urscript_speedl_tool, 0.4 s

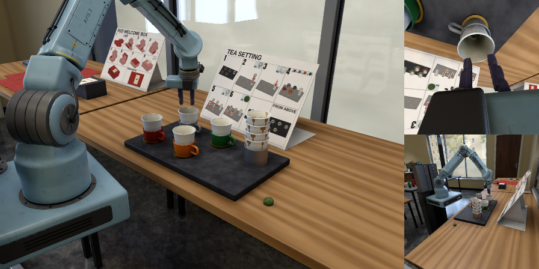R -42 388 1140, 2 99 13, -99 0 16, 27. Base. Camera 505, 0 41 91, 100 1 0

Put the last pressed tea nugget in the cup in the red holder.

speedl(in_tool([0.058, -0.045, -0.008, 0.00, 0.02, -0.04]), a=5)
rq_move(118)
set_base([0.000, 0.000, 0.000])
